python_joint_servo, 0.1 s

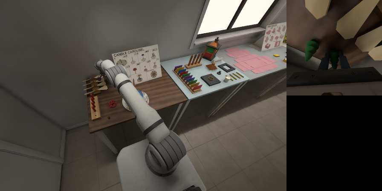R joints -14 71 45 -21 54 68, 832 134 23, 25 -23 -94, 67 74 0, 28. Torso joints 522. Base. Camera -4 123 728, 59 -22 -78, -36 -93 0
arm.servo_j([-0.253, 1.242, 0.794, -0.361, 0.939, 1.179])
arm.gripper.move(0.028)
torso.move(0.522)
base.move(0.000, 0.000, 0.000)

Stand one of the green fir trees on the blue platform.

arm.servo_j([-0.257, 1.199, 0.821, -0.359, 0.958, 1.185])
arm.gripper.move(0.023)
